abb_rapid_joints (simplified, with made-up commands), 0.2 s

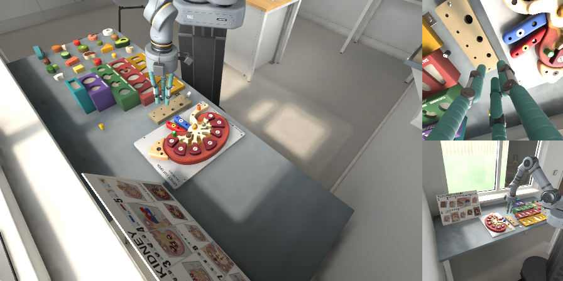R joints -42 70 41 118 -17 18 5, 490 -81 95, 7 -10 -99, 42 90 -6, 25. Torso joints 813. Base. Camera 1079 135 653, -60 -2 -80, -10 99 4
MoveAbsJ [-42.4,70.4,40.6,118.0,-17.1,17.6,4.5], v10, fine, tool0;
g_MoveTo 24.9;
Set_torso [813.2];
Set_base [0.0,0.0,0.0];

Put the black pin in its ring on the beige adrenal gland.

MoveAbsJ [-33.3,65.3,37.7,126.1,-5.3,12.4,-24.9], v200, fine, tool0;
